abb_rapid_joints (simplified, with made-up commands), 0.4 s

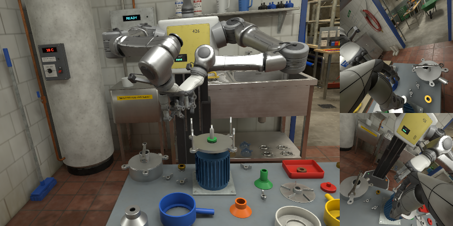R joints 85 26 -73 58 123 -102 -108, 654 -55 303, 0 -1 -100, -94 34 0, 1, tips 18 39 122, 19 64 123, 7 48 71, -11 45 62. L joints 64 43 -75 131 37 -72 64, 520 -10 278, 0 0 -100, -76 65 0, 46, tips 14 -20 134, 26 -82 135, 7 -82 135, -11 -43 71. Torso joints 822. Base. Camera 1456 41 602, -94 -12 -32, -10 99 -7
T_ROB_R: MoveAbsJ [85.2,25.7,-72.7,58.2,123.0,-101.8,-108.2], v10, fine, tool0;
T_ROB_R: g_MoveTo 1.0;
T_ROB_R: Set_thumb [17.7,38.6,122.4];
T_ROB_R: Set_index [19.0,64.1,122.9];
T_ROB_R: Set_middle [7.2,47.5,70.5];
T_ROB_R: Set_ring [-10.9,45.2,62.3];
T_ROB_L: MoveAbsJ [63.6,42.7,-75.0,131.3,37.5,-72.5,63.7], v10, fine, tool0;
T_ROB_L: g_MoveTo 45.9;
T_ROB_L: Set_thumb [13.5,-19.7,133.9];
T_ROB_L: Set_index [25.5,-81.6,135.3];
T_ROB_L: Set_middle [7.1,-81.8,135.3];
T_ROB_L: Set_ring [-10.8,-43.4,71.3];
Set_torso [822.4];
Set_base [0.0,0.0,0.0];

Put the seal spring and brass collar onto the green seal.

T_ROB_R: g_MoveTo 0.0;
T_ROB_R: Set_thumb [15.8,42.8,120.9];
T_ROB_R: Set_index [19.5,60.1,121.4];
T_ROB_R: Set_middle [7.2,47.5,70.6];
T_ROB_R: Set_ring [-10.9,45.2,62.4];
T_ROB_L: MoveAbsJ [56.1,35.5,-82.9,124.0,25.1,-67.2,62.7], v300, fine, tool0;
T_ROB_L: Set_thumb [13.3,-19.9,133.9];
T_ROB_L: Set_index [25.5,-81.8,135.3];
T_ROB_L: Set_middle [7.1,-81.9,135.3];
T_ROB_L: Set_ring [-10.8,-43.4,71.1];
Set_base [0.0,-0.1,0.0];
